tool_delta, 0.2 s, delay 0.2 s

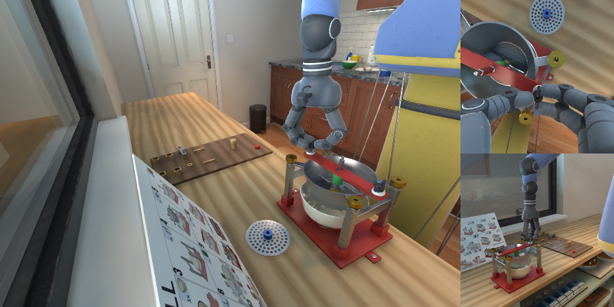R 195 276 502, 5 100 -4, -72 7 69, 6, tips 0 -17 159, 15 13 160, -15 11 160. Base. Camera 455, -3 49 87, 100 6 0

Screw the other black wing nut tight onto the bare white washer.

R500501505500500500494t500503499i500495498m500498499 B500500500
